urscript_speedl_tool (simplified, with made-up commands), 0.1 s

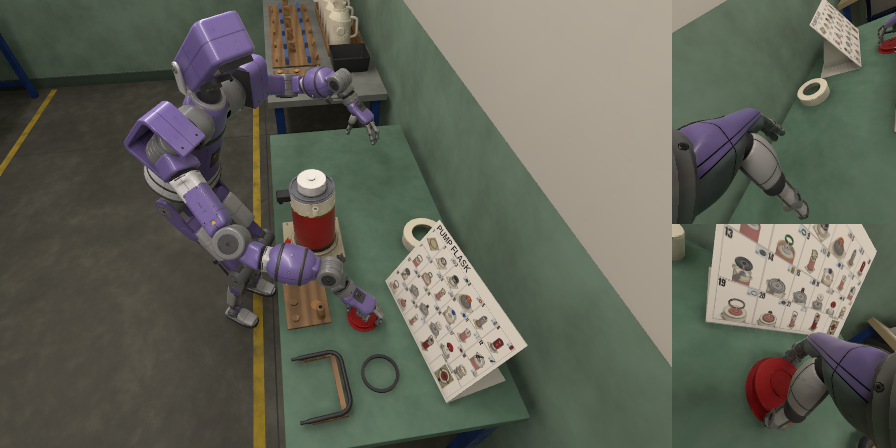R 86 1102 601, 0 100 0, 93 0 -37, 80, tips 15 2 124, 24 97 126, 6 98 125, -10 40 59. L 97 889 1252, 0 100 0, -86 0 52, 96, tips 15 11 123, 24 -105 124, 6 -105 126, -10 -41 66. Base. Camera 1122, 0 75 67, 100 0 0

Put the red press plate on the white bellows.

right: speedl(in_tool([0.001, -0.005, -0.054, 0.00, 0.00, -0.04]), a=5)
right: rq_move(80)
right: set_thumb([0.000, 0.000, 0.000])
right: set_index([0.000, 0.000, 0.000])
right: set_middle([0.000, 0.000, 0.000])
right: set_ring([0.000, 0.000, 0.000])
left: speedl(in_tool([0.000, 0.000, 0.000, 0.00, 0.00, 0.00]), a=5)
left: rq_move(0)
left: set_thumb([0.000, 0.000, 0.000])
left: set_index([0.000, 0.000, 0.000])
left: set_middle([0.000, 0.000, 0.000])
left: set_ring([0.000, 0.000, 0.000])
set_base([0.000, 0.000, 0.00])
